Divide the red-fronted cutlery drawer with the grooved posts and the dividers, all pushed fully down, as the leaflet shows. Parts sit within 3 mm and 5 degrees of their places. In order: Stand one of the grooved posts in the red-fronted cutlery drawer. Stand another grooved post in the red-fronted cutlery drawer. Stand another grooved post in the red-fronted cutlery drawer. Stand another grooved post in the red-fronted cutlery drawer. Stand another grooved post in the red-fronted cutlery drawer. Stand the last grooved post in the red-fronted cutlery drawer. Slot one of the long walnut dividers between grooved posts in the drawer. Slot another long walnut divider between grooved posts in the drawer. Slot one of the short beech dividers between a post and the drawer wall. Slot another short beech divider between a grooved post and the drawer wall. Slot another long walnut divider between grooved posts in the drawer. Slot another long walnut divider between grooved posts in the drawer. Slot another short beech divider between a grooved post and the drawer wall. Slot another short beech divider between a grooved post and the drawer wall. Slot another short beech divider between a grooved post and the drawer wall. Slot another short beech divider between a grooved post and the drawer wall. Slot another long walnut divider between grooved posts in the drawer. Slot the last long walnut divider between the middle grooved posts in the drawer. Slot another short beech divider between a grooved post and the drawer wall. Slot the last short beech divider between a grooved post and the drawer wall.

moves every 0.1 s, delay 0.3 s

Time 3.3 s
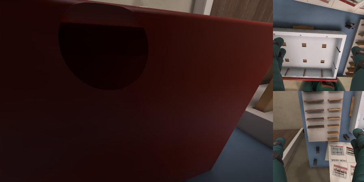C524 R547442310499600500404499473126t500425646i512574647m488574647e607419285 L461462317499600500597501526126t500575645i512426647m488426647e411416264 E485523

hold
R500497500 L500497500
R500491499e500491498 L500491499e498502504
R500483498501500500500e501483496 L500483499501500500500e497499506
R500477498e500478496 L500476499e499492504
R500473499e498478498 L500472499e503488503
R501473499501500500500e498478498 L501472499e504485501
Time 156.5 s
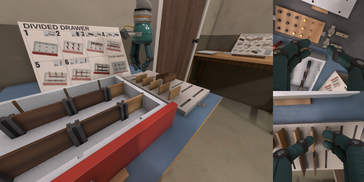C530 R507525342499600501436499577015t500483645i512516646m488516647e574446314 L386489237500600500419500559031t500525645i512477647m488477647e384438163 E470530

R500509504500500500500
R500504501
hold
hold
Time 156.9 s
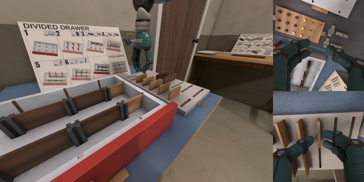C530 R508530350500600500437500577015t500483645i512516646m488516647e571451316 L386488237500600500419500559031t500525645i512477647m488477647e384438163 E470530

R501504501
R502509501499500500500
R502514501
R501516500t500504500i500496500m500496500
R500513500m500495500
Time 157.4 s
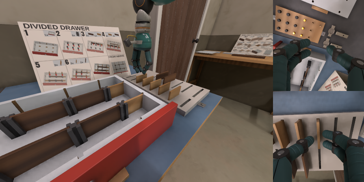C530 R508532350500600500437500577015t500483645i512516646m488516647e570452316 L386488237500600500419500559031t500525645i512477647m488477647e384438163 E470530

R500508500t500504500i500496500m500495500
Rt500504500i500495500m500495500
Rt500504500i500495500m500495500
Rt500504500i500495500m500494500
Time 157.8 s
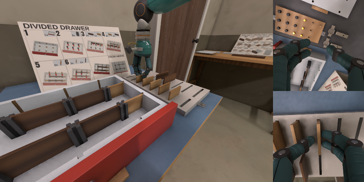C530 R509538350500600499437501577010t500485645i512513646m488513647e570455317 L386488237500600500419500559031t500525645i512477647m488477647e384438163 E470530

Rt500501500i500499500m500499500
R500499500t500509496i500494497m500493496
R500490500t500517491i500487494m500487493
R499479499500498501500t500523487i500483491m500482490
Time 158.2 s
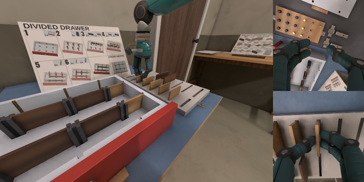C530 R509538350500600499437501577003t500489646i512509647m488509647e570455317 L386488237500600500419500559031t500525645i512477647m488477647e384438163 E470530

R494468496500491501500t500521488e501482496
R488461491501485500500i500483492
R477463483501482500500t500521489m500483492
R469473475500481500500
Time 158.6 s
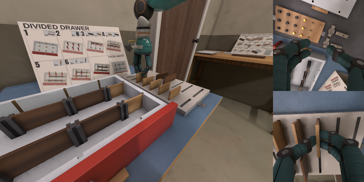C530 R509534350499600499436500577000t500490645i512508646m488508646e571453316 L386488237500600500419500559031t500525645i512477647m488477647e384438163 E470530

R462480470500481500500
R458486468500482500500e471492499
R457493467500482500500e467495499
R457496467500482501500e467498498
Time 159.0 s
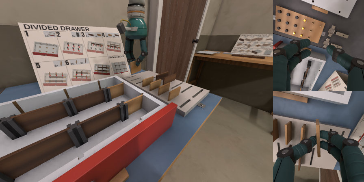C530 R500520343499600500418499558000t500491644i512508646m488508646e567447315 L387489237500600500419500559031t500525645i512477647m488477647e384439163 E470530

R457499466500482501500e466501496
R457498466500481501500e464501494
R458499466500481501500e462502492
R457500466500482501500e461503491
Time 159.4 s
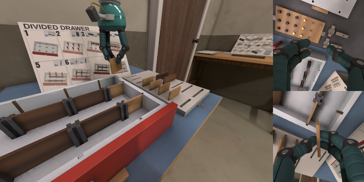C530 R481515329499600500406499533000t500491644i512508646m488508646e553444315 L386489237500600500419501559031t500525645i512477647m488477647e384438163 E470530

R457498467500482501500e461503488
R458500467500481501500e460505485
R457498467500481502500e460504481
R458501466500482501500e459507479
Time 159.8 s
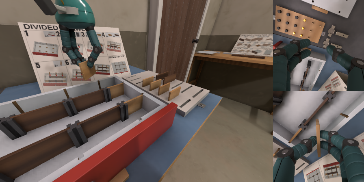C530 R462515314497600500400497505000t500491644i512508646m488508646e536445311 L386489237500600500419500559031t500525645i512477647m488477647e384438163 E470530

R459504467500482501500e460509477
R460506469500482501500e462510475
R466509474500482501500
R475513480500481501500
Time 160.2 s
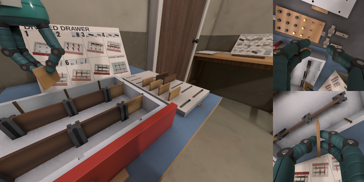C530 R443515299497600499403496477000t500491644i512508646m488508646e518448303 L387489237500600500419500559031t500525645i512477647m488477647e384439163 E470530

R485512488500481502500
R493512494500483502500
R497508498500490501500
hold
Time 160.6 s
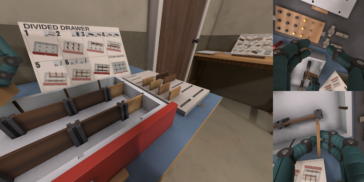C530 R428518288496600497413495450000t500491644i512508646m488508646e504453293 L386489237500600500419500559031t500525645i512477647m488477647e384438163 E470530

hold
R501500501500500500500
hold
hold
